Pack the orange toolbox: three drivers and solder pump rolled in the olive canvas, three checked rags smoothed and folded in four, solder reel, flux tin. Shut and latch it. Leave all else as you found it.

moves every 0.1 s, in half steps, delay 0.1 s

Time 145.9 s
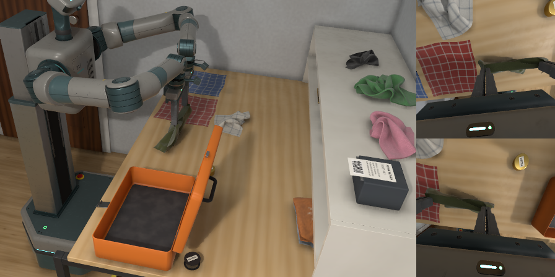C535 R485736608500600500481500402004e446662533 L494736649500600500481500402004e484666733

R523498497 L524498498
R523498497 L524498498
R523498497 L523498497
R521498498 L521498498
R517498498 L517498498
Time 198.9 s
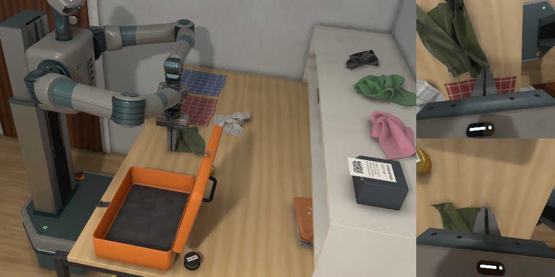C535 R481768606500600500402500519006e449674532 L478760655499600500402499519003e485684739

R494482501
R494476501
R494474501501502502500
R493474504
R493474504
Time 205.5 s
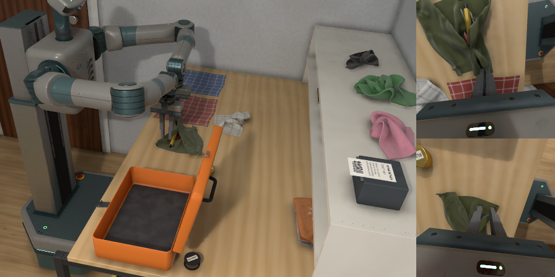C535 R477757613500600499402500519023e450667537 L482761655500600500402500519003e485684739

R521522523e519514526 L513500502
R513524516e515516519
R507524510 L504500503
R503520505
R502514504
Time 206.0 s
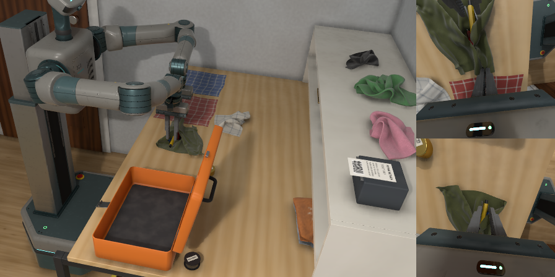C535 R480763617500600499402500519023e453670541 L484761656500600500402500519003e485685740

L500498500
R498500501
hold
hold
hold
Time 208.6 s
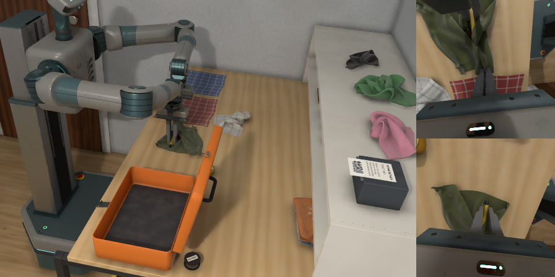C535 R480767617500600499402500519014e454673541 L485761656500600500402500519003e485685740

hold
hold
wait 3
R499500498
R497498495
R497496490502500499500
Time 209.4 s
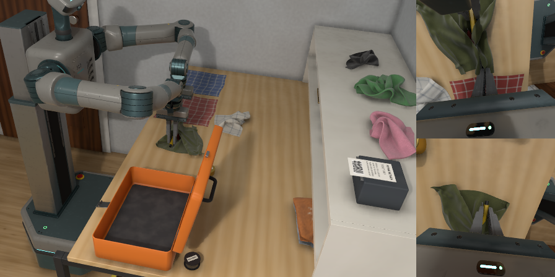C535 R480767617500600500402500519014e454673541 L485761656500600500402500519003e485685740

R496496488
R495494487
R495494487
R495494487
R495496487
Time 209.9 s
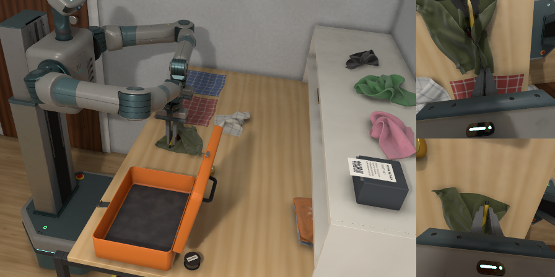C535 R480766614500600500402500519014e452672538 L485761656500600500402500519003e485685740

R495496487
R495496487
R495496487
R495498487
R494498485
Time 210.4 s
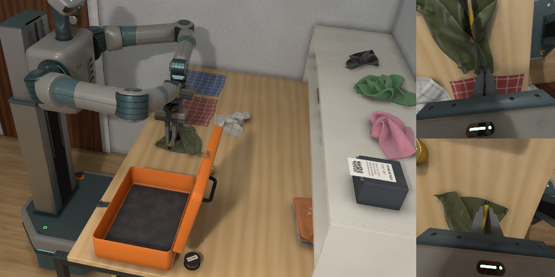C535 R479766611500600500402500519014e451672535 L485761656500600500402500519003e485685740

R494498485
R494498485
R495498487
R495498487
R497496486
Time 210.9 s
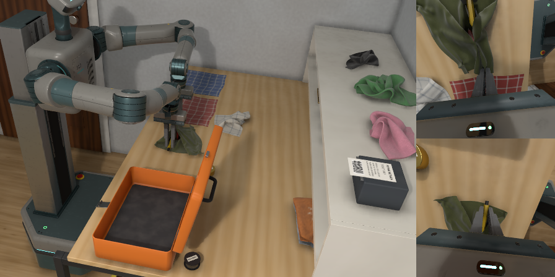C535 R478766608500600500402500519014e449672533 L485761656500600500402500519003e485685740

R496496484
R494498485
R495498487
R495498487
R495498487
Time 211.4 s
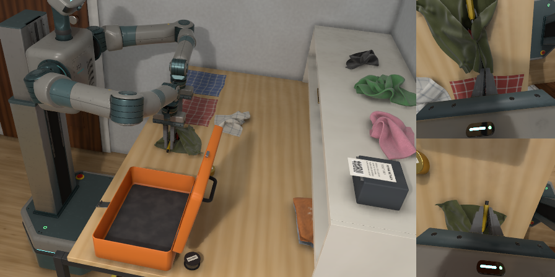C535 R478765605500600500402500519014e447672530 L485761655500600500402500519003e485685740

R494498485
R494496485
R494496485
R495496487
R495498487
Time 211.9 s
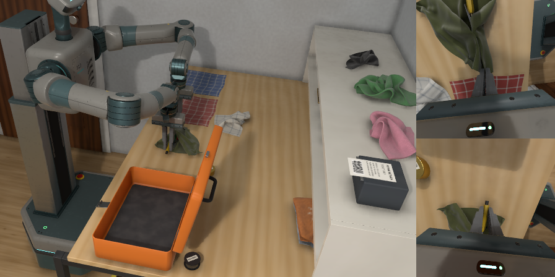C535 R477765602500600500402500519014e445672527 L485761655500600500402500519003e485685740

R497498486
R496498484
R496498484
R494498485
R495498487
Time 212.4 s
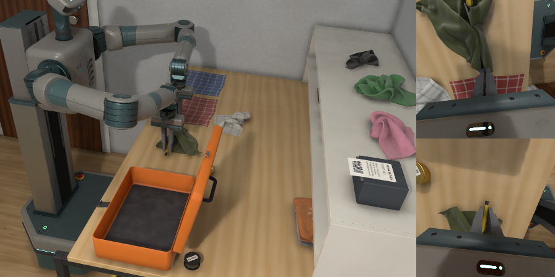C535 R476765599500600500402500519014e443673525 L485761655500600500402500519003e485685740

R495496487
R495496487
R494496489
R495498491
hold
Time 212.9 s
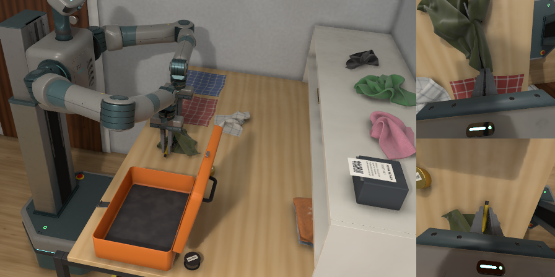C535 R476765596500600500402500519014e442673522 L485761655500600500402500519003e485685740

hold
hold
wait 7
R497498495e499498498
R495498491e495496496
R496498488
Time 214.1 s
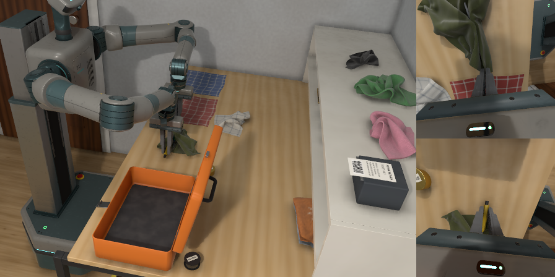C535 R475765596500600500402500519014e441672522 L485761655500600500402500519003e485684740

R494498489
R496498488
R496498488
R496498488
R496498488
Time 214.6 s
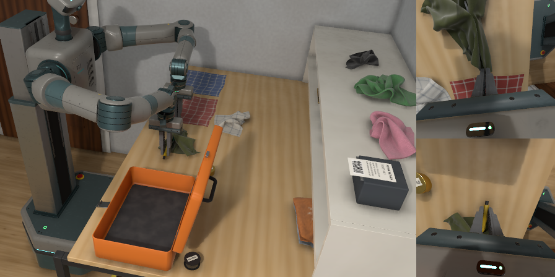C535 R475765593500600500402500519014e439672520 L485761655500600500402500519003e485685740

R495498491
R494498489
R494498489
R496498488
R496498488501500502500
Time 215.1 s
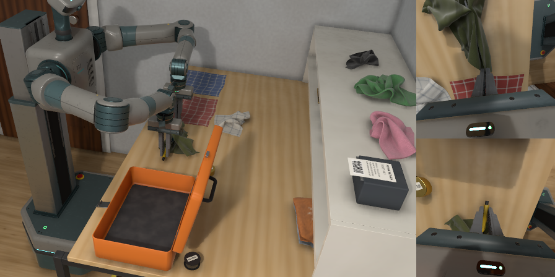C535 R474765591500600500402500519014e438672518 L485761655500600500402500519003e485685740

R496498488
R494498489
R495498491
hold
hold
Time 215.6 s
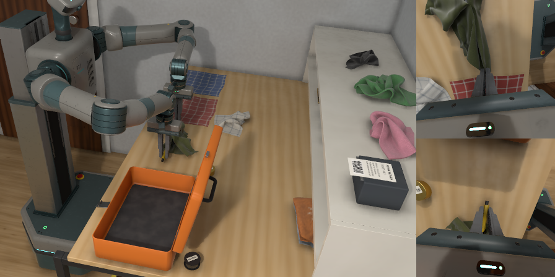C535 R474765589499600501402499519014e436672516 L485761655500600500402500519003e485685740

hold
hold
hold
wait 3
L496502500
L494504501
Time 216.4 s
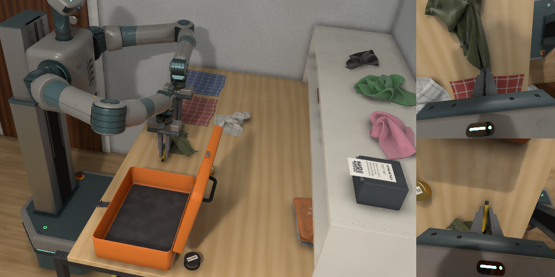C535 R474765589499600501402499519014e436672516 L485761655500600500402500519003e485685740

L488510499
L487514500
L484516500
L484516500
L486514499
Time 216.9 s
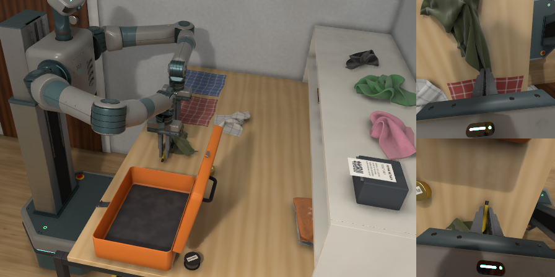C535 R474765589499600501402499519014e436672516 L482764655500600500402500519003e485687739

L490510499
L493506499
hold
hold
hold
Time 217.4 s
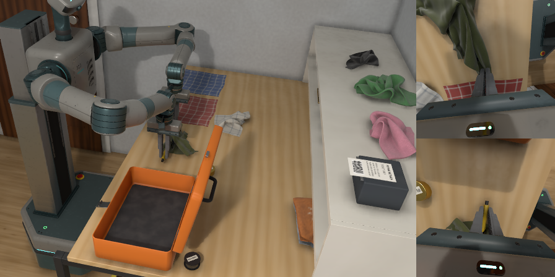C535 R474765589499600501402499519014e436672516 L481766655500600500402500519003e485688739

hold
L499496503500502500537
L499494503
L499488503
L498484501498500501500
L498480501
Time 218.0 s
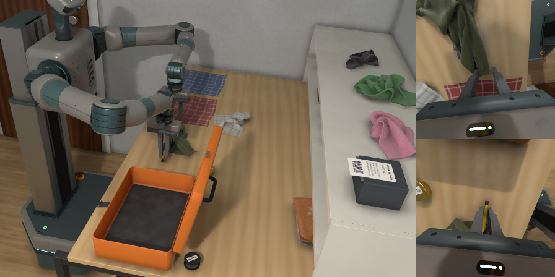C535 R474765589499600501402499519014e436672516 L481765655500600500402500520040e485687739

L497476499494500501500
L501470488488500502500
L503464476480500504500
L506458460472500506500
L507454453465500507500
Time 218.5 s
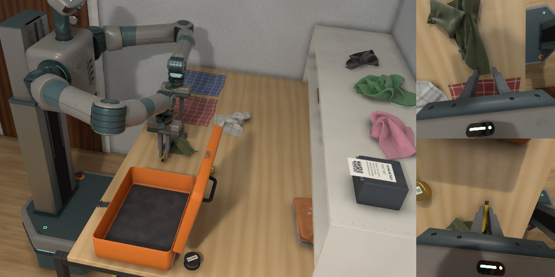C535 R474765589499600501402499519014e436672516 L482757651497599487402500520040e484686743

L509454450465500507500
L509458454467500506500
L507466462473500505500
L503478476481500503500
L500488487
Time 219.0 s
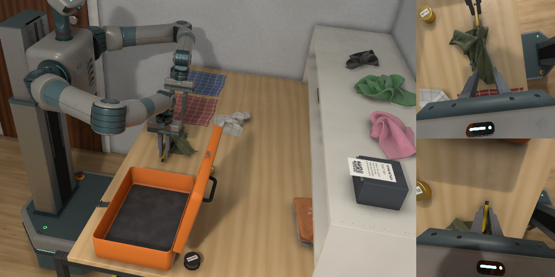C535 R474765589499600501402499519014e436672516 L483750642493594467402500520040e482689749

L499494494496500500500
hold
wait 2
L495500496
L496500488
L493502474e510494472
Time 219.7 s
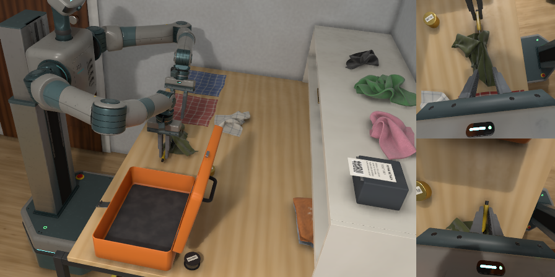C535 R474765589499600501402499519014e436672516 L483750641493594466402500520040e482689748

L491504462
L490506451
L487510446
L489512445500498500500
L489512449
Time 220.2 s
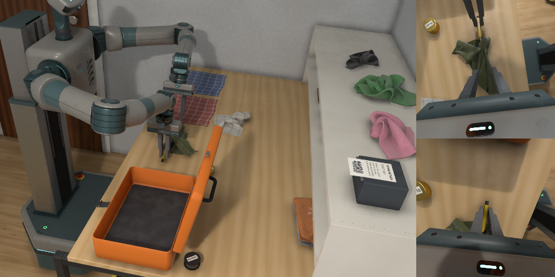C535 R474765589499600501402499519014e436672516 L482751632493594467402500520040e485689738

L491516462
L492520472
L494524480
L496524484
L495526487
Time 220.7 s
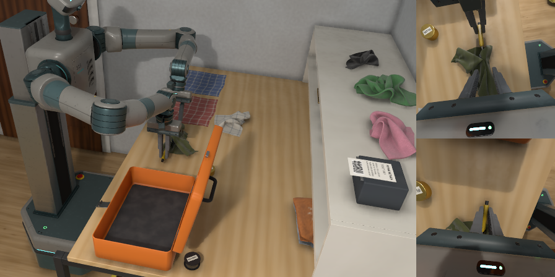C535 R474765589499600501402499519014e436672516 L480756624493594467402500519040e487692732

L496526488
L496524488
L497520490
L496516493
hold
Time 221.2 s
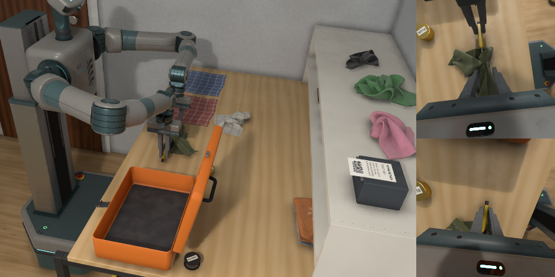C535 R474765589499600501402499519014e436672516 L480761622493594467402500519040e488696729

L497504499
hold
hold
hold
L498498501500500500460
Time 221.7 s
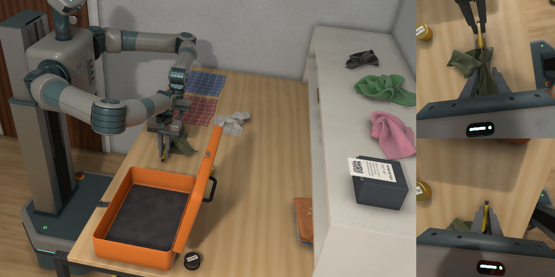C535 R474765589499600501402499519014e436672516 L480763622493594466402500519040e488696729

hold
hold
hold
hold
hold
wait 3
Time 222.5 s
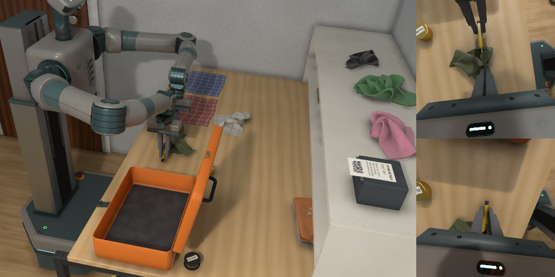C535 R474765589499600501402499519014e436672516 L480762622493594467402500519003e488696729

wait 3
R499498498
R497498495
R496500493
R496500493497500499500
R496500493
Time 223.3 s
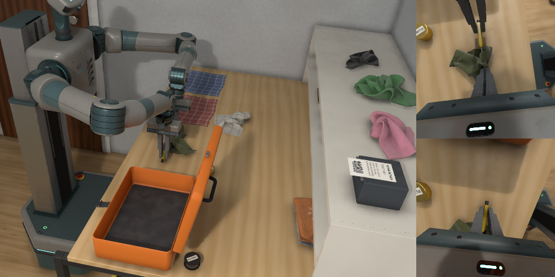C535 R474765588500600501402500519014e435672516 L480762621493594467402500519003e488696729

R496500493
R496500493
R496500493
R497500490
R497500490
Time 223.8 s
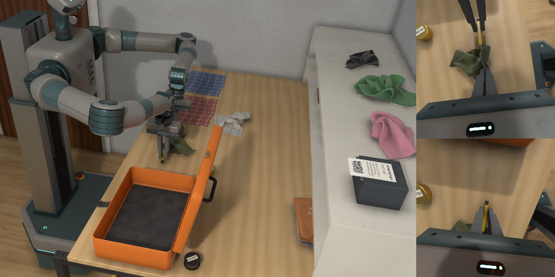C535 R473765586500600500402500519014e435673515 L480763621493594466402500519003e488696729

R495502491
R496500493
R496500493
R497500490
R496500493
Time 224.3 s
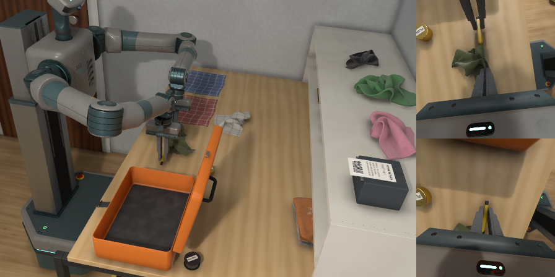C535 R473766584500600500402500519014e434673514 L480762622493594466402500519003e488696729

R496500493
R496498493
R496498493
R496500493
R497500495
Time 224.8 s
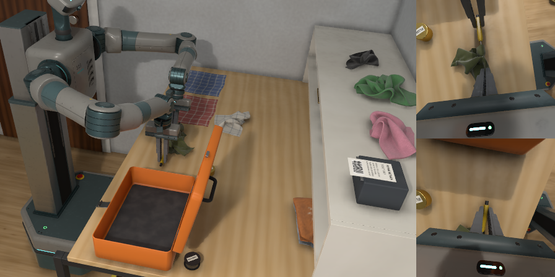C535 R472766582500600500402500519014e432673512 L480762621493594466402500519003e488696729

R499500494499500498500
R499498494
hold
hold
hold
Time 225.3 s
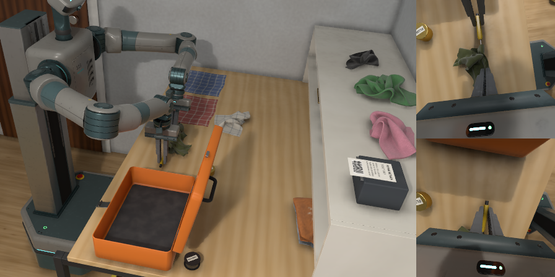C535 R472766581500600499402501519014e432673512 L480762621493594466402500519003e488696729

R498498501
hold
hold
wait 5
R496498497
R496496493 L499498503
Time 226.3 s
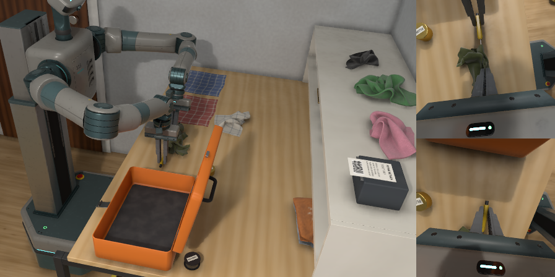C535 R472766581500600499402501519014e431673512 L480762622493594467402500519003e488696729

R497494490
R496494488 L499496503
R496494488
R495494487 L498496505
R495494487
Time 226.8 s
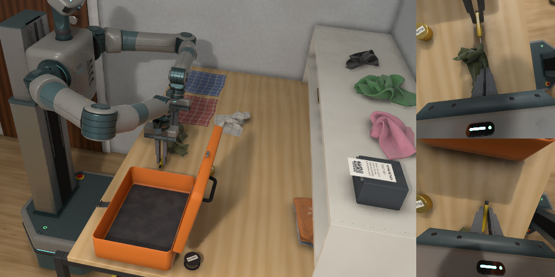C535 R472766579500600499402501519014e429673510 L480762622493594466402500519003e488696729

R495494487 L498498505
R495494487e493496495 L500498504
R495494487501500502500e489492492
R494494489e493496495
R496494488 L498498505499500498500
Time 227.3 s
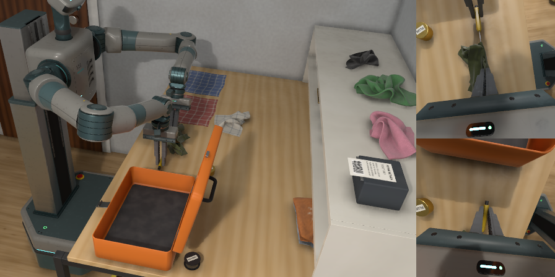C535 R471765576500600500402500519014e427672508 L480762622493594466402500519003e487696730

R496492488
R495494487 L498498505
R495494487 L499496503
R495494487 L500496504
R496494488
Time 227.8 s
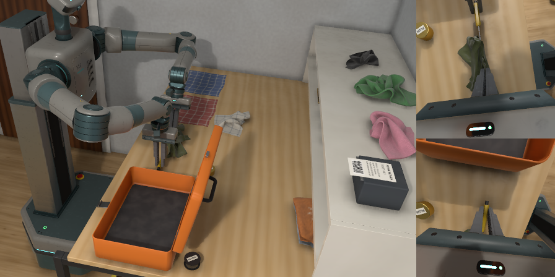C535 R471764573500600500402500519014e424672506 L480762623494594466402500519003e487696731

R496494493
hold
R497496499
hold
hold
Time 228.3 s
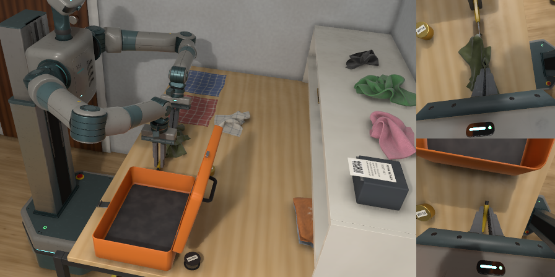C535 R470763572500600500402500519014e423672505 L480762623494594466402500519003e487696731

hold
hold
hold
hold
R499498503
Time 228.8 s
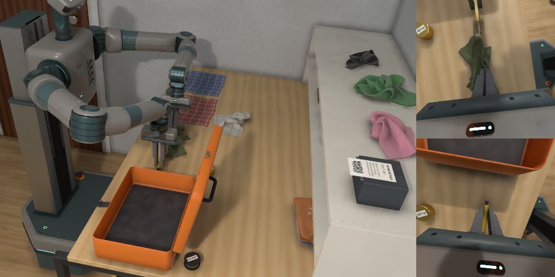C535 R470763572500600500402500519014e423672505 L480762623494594466402500519003e487696731

hold
hold
hold
hold
hold
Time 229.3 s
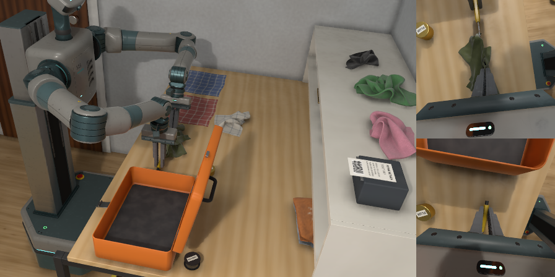C535 R470763572500600500402500519014e423672505 L480762623494594466402500519003e487696731

hold
hold
hold
hold
hold
